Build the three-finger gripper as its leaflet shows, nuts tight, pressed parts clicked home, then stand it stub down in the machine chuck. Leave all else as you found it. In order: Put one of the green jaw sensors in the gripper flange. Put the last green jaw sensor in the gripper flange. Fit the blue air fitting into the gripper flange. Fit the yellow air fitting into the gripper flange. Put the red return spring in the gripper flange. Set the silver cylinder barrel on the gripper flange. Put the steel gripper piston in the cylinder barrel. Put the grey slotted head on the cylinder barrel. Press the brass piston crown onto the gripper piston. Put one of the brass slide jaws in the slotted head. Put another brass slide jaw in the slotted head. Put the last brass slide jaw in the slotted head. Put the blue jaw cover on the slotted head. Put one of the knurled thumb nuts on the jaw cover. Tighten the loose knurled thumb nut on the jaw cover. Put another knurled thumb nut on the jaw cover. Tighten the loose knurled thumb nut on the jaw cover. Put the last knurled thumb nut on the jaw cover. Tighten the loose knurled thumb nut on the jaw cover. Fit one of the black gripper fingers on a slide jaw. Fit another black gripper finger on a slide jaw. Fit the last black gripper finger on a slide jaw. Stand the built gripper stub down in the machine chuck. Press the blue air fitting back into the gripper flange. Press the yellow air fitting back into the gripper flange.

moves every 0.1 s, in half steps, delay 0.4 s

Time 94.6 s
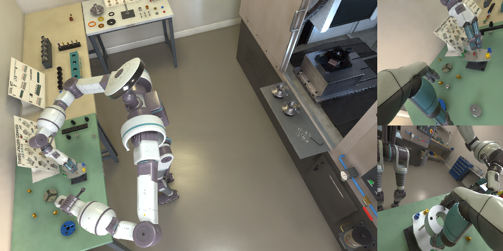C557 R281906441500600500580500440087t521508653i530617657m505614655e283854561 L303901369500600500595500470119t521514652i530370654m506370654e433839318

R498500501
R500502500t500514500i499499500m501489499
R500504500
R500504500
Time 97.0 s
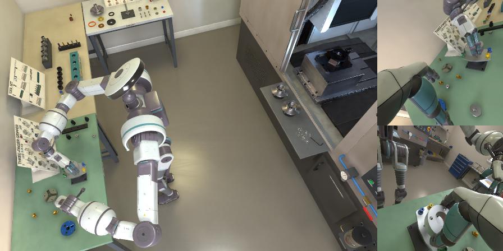C557 R279917442503600504578500437087t522509653i529617657m506614655e284859559 L303902369500600500595500470119t521514652i530370654m506370654e433839318

R500508500
R500508500
R500508500
R500508500t498514500
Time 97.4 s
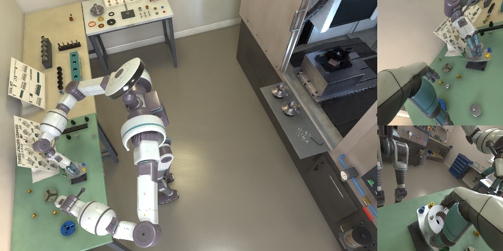C557 R279919441503600504578500437087t522509653i529617657m506614655e284860559 L303902369500600500595500470119t521514652i530370654m506370654e433839318

R500510500
R500508500
R501508502
R500506500
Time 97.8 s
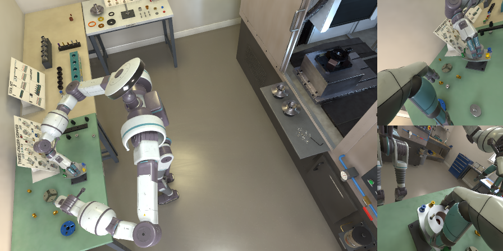C557 R279922441503600504578500437087t522509653i529617657m506614655e285861559 L303902369500600500595500470119t521514652i530370654m506370654e433839318

R500504500
hold
R500502500
hold
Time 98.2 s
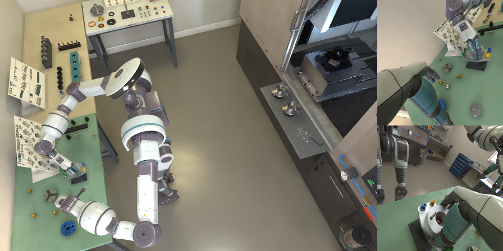C557 R279924441503600504578500437087t522509654i529617657m506614655e285862559 L303902369500600500595500470119t521514652i530370654m506370654e433839318

R500498500500500500500
hold
hold
hold
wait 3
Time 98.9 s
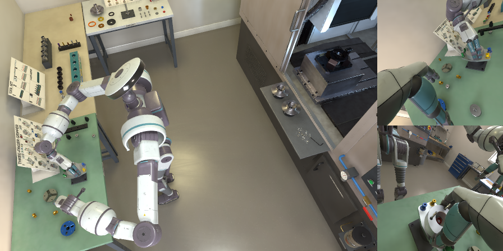C557 R279924441503600503578499437087t521509654i529617657m506614655e286862559 L303902369500600500595500470119t521514652i530370654m506370654e433839318

Li499500500m500504500
Li497500500m500529496
Li494500499m501562475
Li493500499m502564452
Lm502541448
Lm502516468
Lm501504489
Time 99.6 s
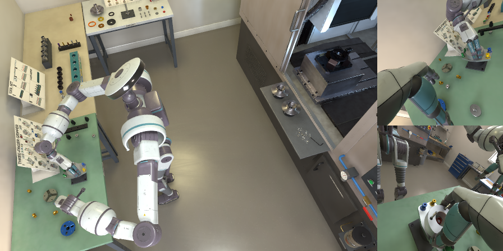C557 R279924441503600503578499437087t521509654i529617657m506614655e286862559 L303902369500600500595500470114t521514652i528371654m506389653e433839318

Lm500502493
hold
hold
hold
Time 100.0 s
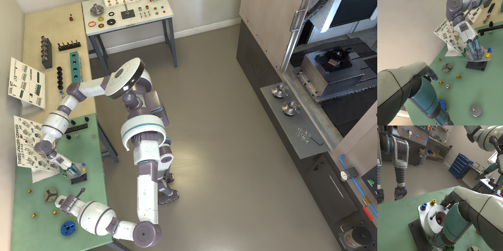C557 R279924441503600503578499437087t521509654i529617657m506614655e286862559 L303901369500600500595500470086t521514652i522371653m508444599e433839318

hold
Rt499512500m501490499 L506518504t500499500i500508502
R500500500t499505500i500499500m500496500 L514536507500498500500t500496501i500512502
Rt500499500i500501500m500500501 L522558511500496500500t500493501i500514501
R500496500m500501500 L525572514500494500500t500490501i500511500
